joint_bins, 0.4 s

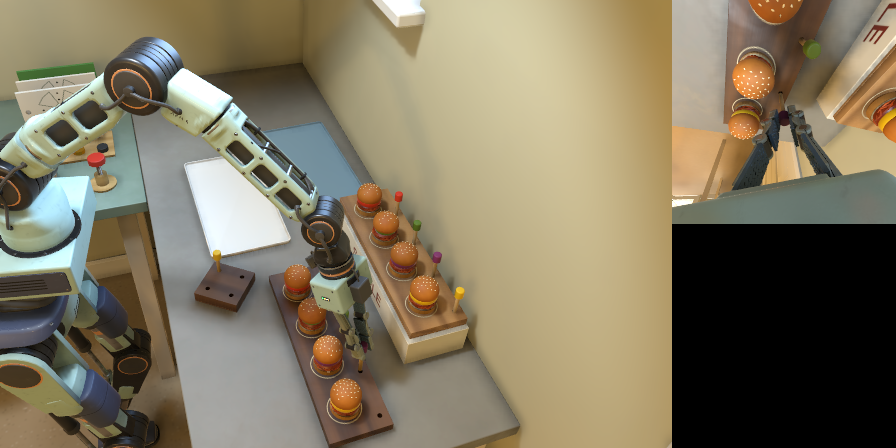R joints 18 45 -5 88 -8 28 30, 621 -272 104, 25 -24 -94, 70 71 1, 16. Torso joints 426. Base. Camera 426 -918 1044, 15 71 -69, 99 -16 4

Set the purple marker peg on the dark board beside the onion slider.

128 133 128 127 128 125 129 19 128 128 128 128
